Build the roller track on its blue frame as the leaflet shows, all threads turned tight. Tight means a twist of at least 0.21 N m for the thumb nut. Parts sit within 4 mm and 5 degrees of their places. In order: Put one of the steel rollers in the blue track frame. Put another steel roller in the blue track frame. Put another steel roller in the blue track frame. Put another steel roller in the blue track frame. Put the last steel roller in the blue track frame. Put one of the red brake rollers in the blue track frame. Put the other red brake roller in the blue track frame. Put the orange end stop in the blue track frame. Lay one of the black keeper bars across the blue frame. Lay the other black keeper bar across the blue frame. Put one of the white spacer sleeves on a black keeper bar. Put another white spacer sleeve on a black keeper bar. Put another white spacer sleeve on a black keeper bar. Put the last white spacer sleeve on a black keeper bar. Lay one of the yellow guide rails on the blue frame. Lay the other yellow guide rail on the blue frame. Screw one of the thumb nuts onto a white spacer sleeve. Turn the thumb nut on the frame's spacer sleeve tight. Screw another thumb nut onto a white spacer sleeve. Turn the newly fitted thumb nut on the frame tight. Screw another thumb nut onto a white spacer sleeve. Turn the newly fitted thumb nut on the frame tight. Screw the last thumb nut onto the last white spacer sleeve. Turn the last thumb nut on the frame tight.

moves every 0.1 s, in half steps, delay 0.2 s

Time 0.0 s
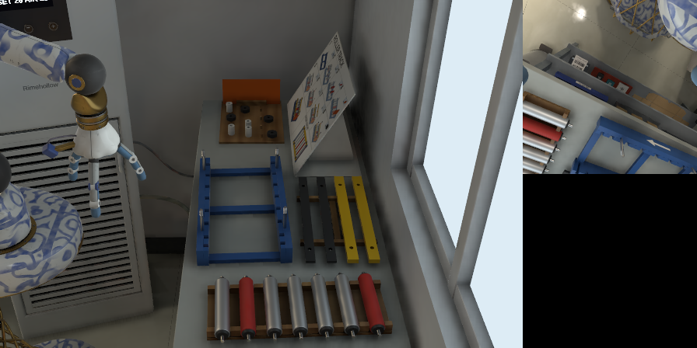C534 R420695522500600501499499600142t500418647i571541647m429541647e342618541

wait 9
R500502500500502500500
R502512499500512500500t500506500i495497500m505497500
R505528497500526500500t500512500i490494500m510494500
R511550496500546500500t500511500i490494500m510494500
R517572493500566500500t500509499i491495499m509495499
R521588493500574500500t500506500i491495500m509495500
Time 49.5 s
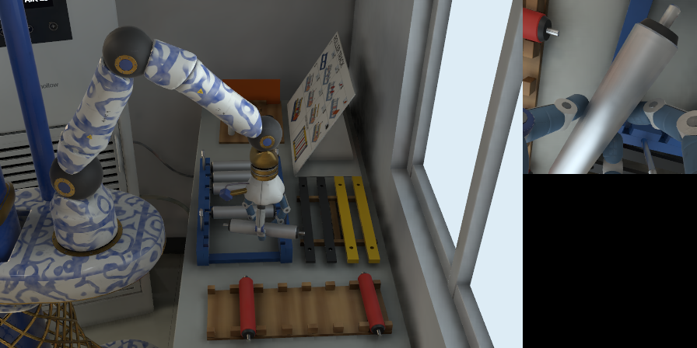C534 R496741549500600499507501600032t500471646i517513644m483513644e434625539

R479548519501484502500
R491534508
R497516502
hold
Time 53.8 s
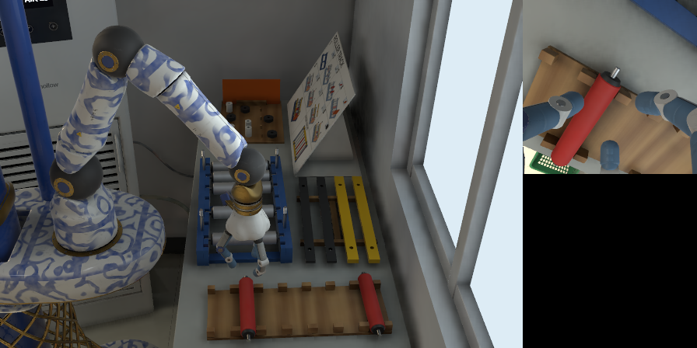C534 R493742517500600500600500505051t500466647i529517647m471517647e434626534

hold
R500502493
R503504477
R505512456
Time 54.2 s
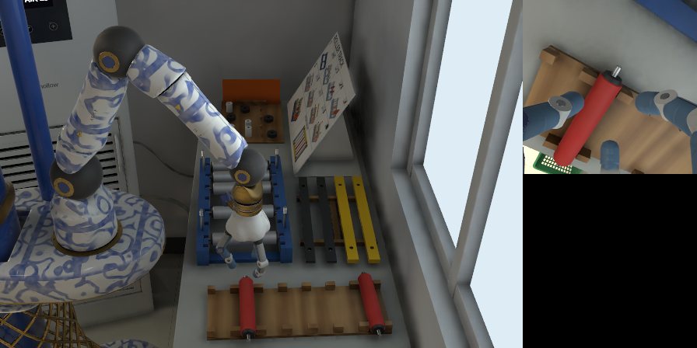C534 R493742516500600500600500505051t500466647i529517647m471517647e434626534

R506522439
R506532439
R504538451
R503544468
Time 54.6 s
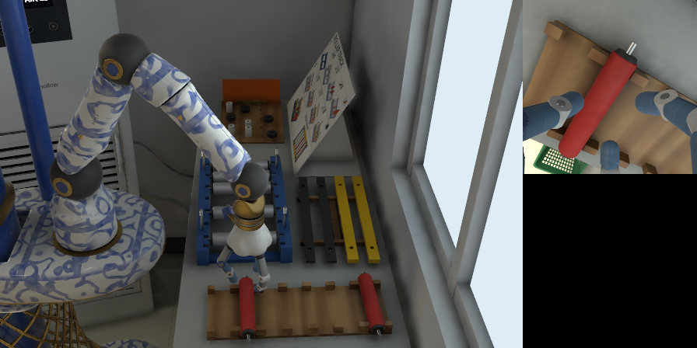C534 R494747506499600501600501505051t500466647i529517647m471517647e439629529

R501550486
R500548496
R500538500
R500524500
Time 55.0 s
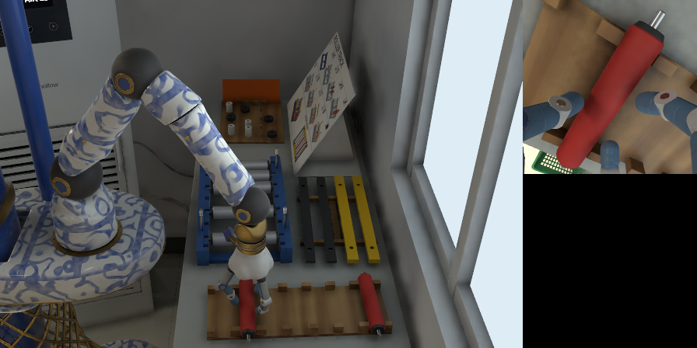C534 R494757501499600500600501505051t500466647i529517647m471517647e445634525

hold
hold
hold
R500500500
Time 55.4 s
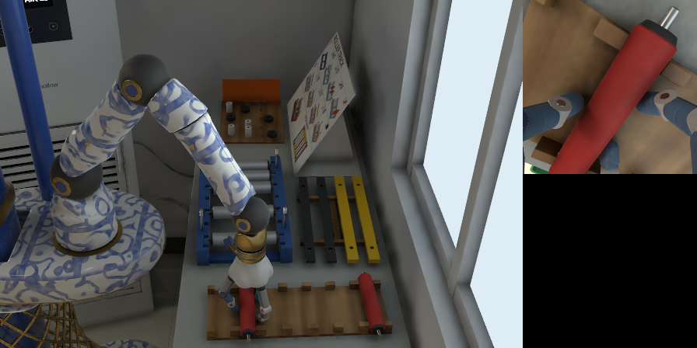C534 R494760501500600500600500505051t500466647i529517647m471517647e446635524

Rt500503500i498499500m503498500
Rt500505500i496498500m505497500
Rt500505500i496498500m505497500
Rt500505500i496498500m504498500
Rt500502499i498499499m503498499
Rt500505498i494496498m507496497
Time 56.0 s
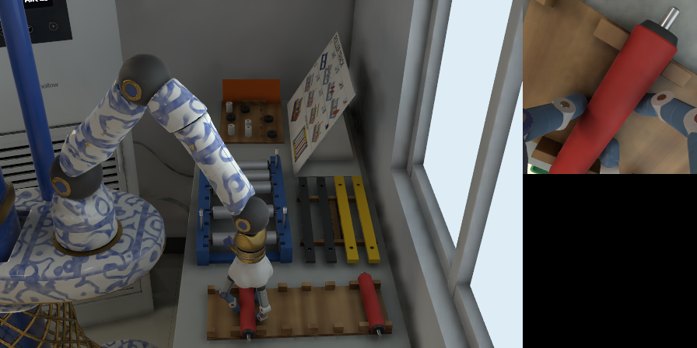C534 R494760501500600500600500505043t500470647i526515647m475515647e446635524

Rt500508497i491494496m511493495
Rt500509497i490494496
R500496500t500510497i491494497m509493496
R500480500
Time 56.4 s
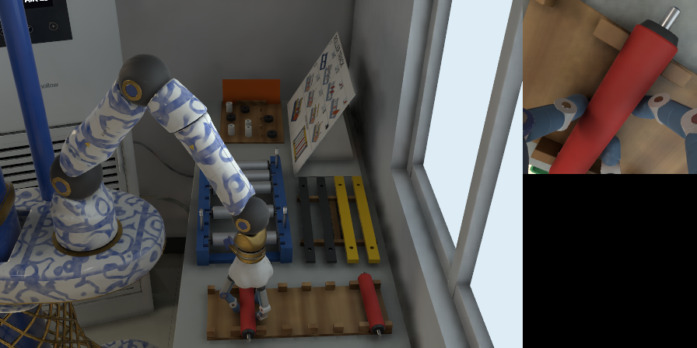C534 R494760501500600500600500505035t500471647i521513645m481513645e446635524

R500462507500498500500
R497450539500482500500
R493444573500466500500
R491442593500454500500
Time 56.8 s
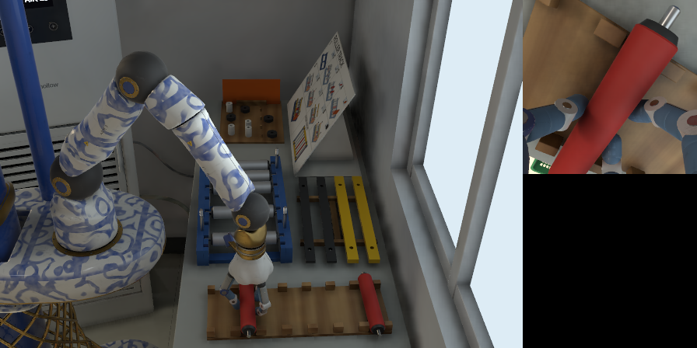C534 R494754504500600500600500510033t500471647i518513645m482513645e442632527

R491444597500450500500
R493448601501448502500
R492448603501446502500
R492450603501444502500
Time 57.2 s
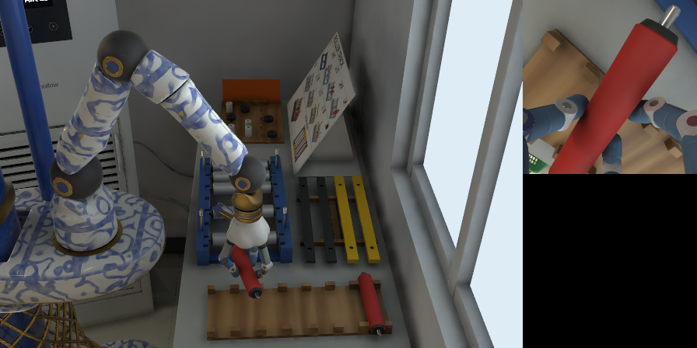C534 R493744522500600500592500539033t500471647i518513645m482513645e433625535

R491456604500442500500
R492462606500446500500
R491468609501452502500
R492480611501454502500
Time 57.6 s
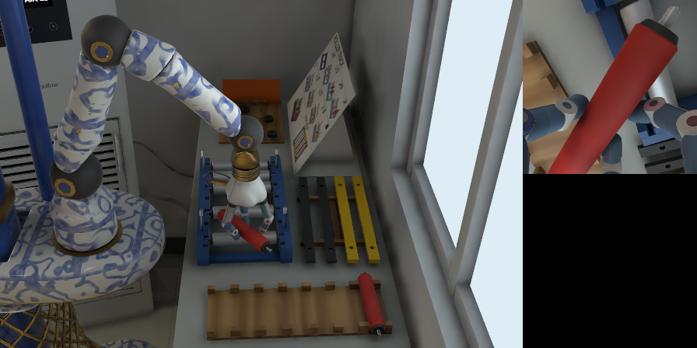C534 R491733546500600499566500575033t500471647i518513645m482513645e425622542

R493492612501452502500
R493508612503450501500
R491522609503448501500
R492538603502448499500
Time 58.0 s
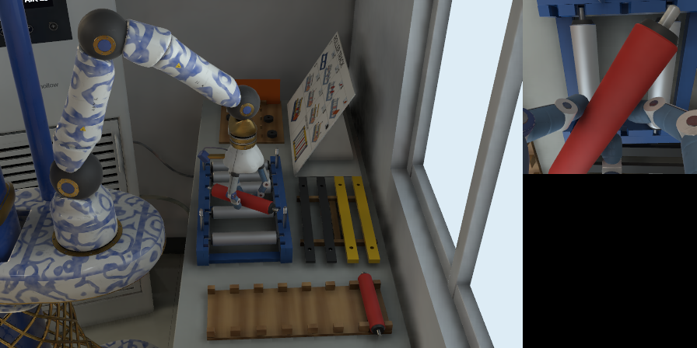C534 R489731570500600499536501593033t500471647i518513645m482513645e427622547

R495552595502450499500
R494564577502460499500
R494568559502470499500
R497554532502484499500
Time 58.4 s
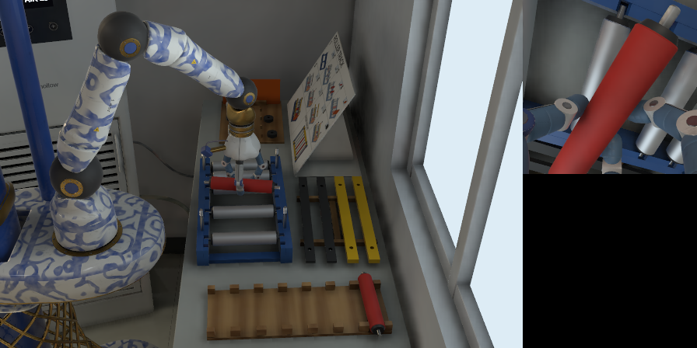C534 R488742590500600499502501600033t500471647i518513645m482513645e438627552

R500536512
R500518500
hold
R500498500500500500500
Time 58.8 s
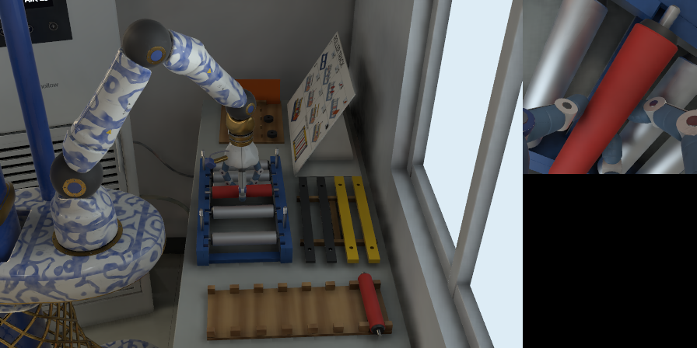C534 R488751594500600500495500600033t500471647i518513645m482513645e444631555

hold
R500500500
R502508499
R502518499
R500522500
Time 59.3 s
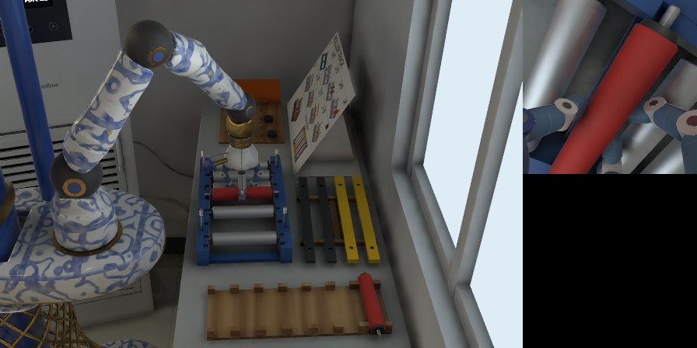C534 R488751594500600500495500600033t500471647i518513645m482513645e445632555

R500520500
R500512500
hold
hold
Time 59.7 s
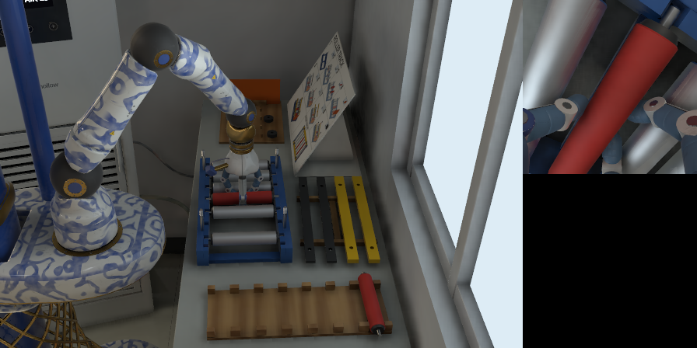C534 R488756594500600500495500600033t500471647i518513645m482513645e447633556

hold
Rt500508497i497496498m504495498
Rt500503499i503499500m498498500
Rt500498500i509502502m492502502
Rt500496500i510504502m490504502
R500500500t500496500i511504502m489504502
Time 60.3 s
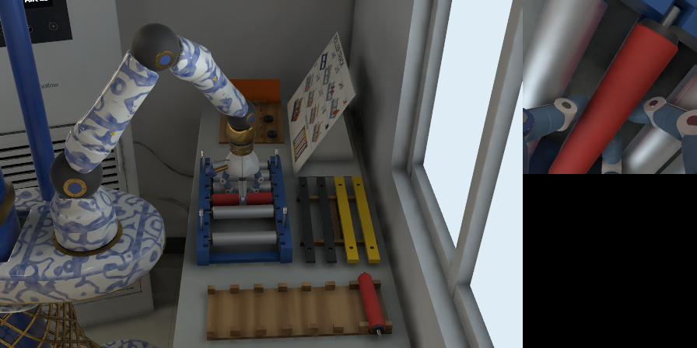C534 R488756594500600500495500600036t500470647i520513645m480513645e447633556

Rt500497500i509504501m491504501
Rt500497500i507504501m492504501
Rm494505500
R500492500t500496500i504505500
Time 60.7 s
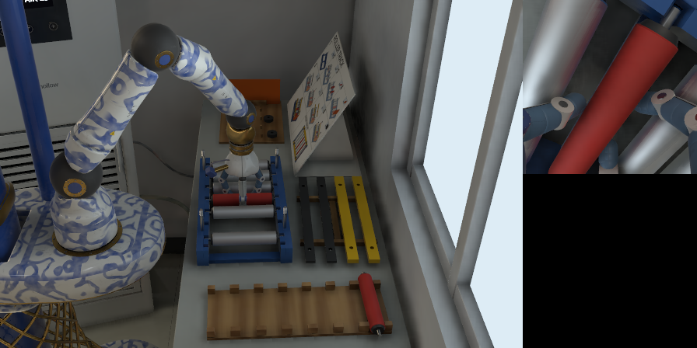C534 R488756594500600500495500600049t500468646i530515647m470515647e447633556

R500474500m497505500
R511450491500506500500t500497501i502504501
R528426472500518500500t500501500i498499500m502500500
R547418453502532499500t500502500i496498500m504498500
